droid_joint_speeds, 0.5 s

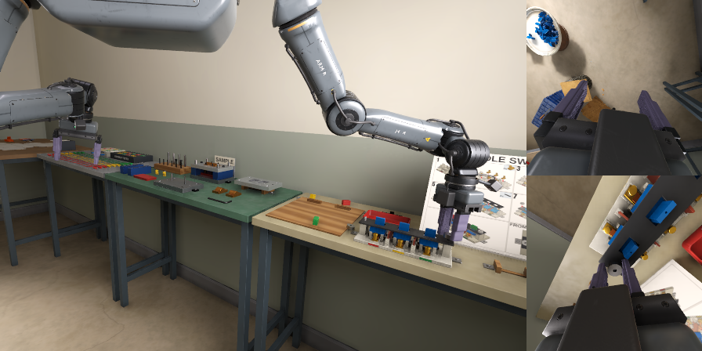R joints 20 28 92 57 76 -68 92, 78 -728 65, 1 0 -100, 98 19 0, 29. L joints -23 15 3 129 14 -101 13, 314 358 177, 10 20 -97, 38 -91 -15, 94. Torso joints 608. Base. Camera -573 -210 334, 98 -4 -21, -3 -100 5

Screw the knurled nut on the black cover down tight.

[-0.35, -0.19, -0.36, 0.22, -0.47, -0.49, -1.12, 0.69, 0.00, 0.00, 0.00, 0.00, 0.00, 0.00, 0.00, 0.00, 0.001, 0.000, 0.000, 0.000]
